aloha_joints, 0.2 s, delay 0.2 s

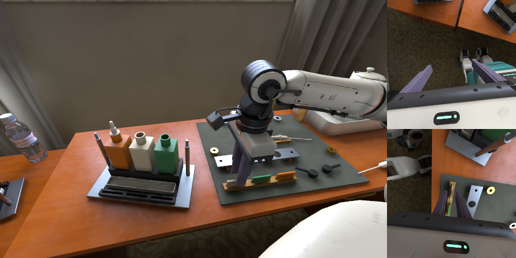R joints 83 79 -71 135 -83 99 -9, 308 -305 62, 0 0 -100, 91 -41 0, 27. L joints 6 137 33 100 -32 109 -147, 281 301 366, 0 0 -100, 0 -100 0, 128. Torso joints 210. Base. Head -34 37. Camera 142 -48 432, 66 -44 -61, -56 -83 0
[0.108, 2.396, 0.582, 1.740, -0.562, 1.906, -2.565, 1.00, 1.443, 1.371, -1.241, 2.359, -1.444, 1.735, -0.149, 0.21, 0.210, 0.000, 0.000, 0.000, -0.593, 0.652]

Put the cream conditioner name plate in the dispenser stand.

[0.109, 2.396, 0.582, 1.740, -0.562, 1.906, -2.565, 1.00, 1.379, 1.383, -1.279, 2.375, -1.523, 1.668, -0.154, 0.21, 0.210, 0.000, 0.000, 0.000, -0.592, 0.652]
